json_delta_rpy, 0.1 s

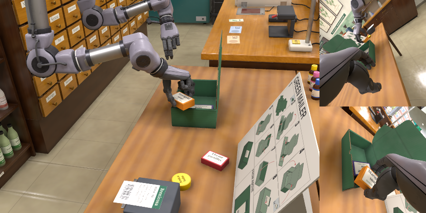R 439 -272 950, 21 -16 -96, 82 57 8, 48, tips 15 15 125, 23 77 125, 5 78 125, -12 42 56, -28 39 51. L 426 127 959, 9 -16 -98, 1 99 -16, 50, tips 15 -14 124, 23 -79 125, 5 -79 125, -11 -40 66, -27 -38 60. Base. Camera 352 -1289 1504, 1 87 -49, 100 -5 -6

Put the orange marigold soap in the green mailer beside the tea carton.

{"right": {"position": {"x": 13.9, "y": 22.5, "z": 1.0}, "rotation": {"roll": 0.1, "pitch": -0.1, "yaw": 7.0}, "grip": 0.34}}
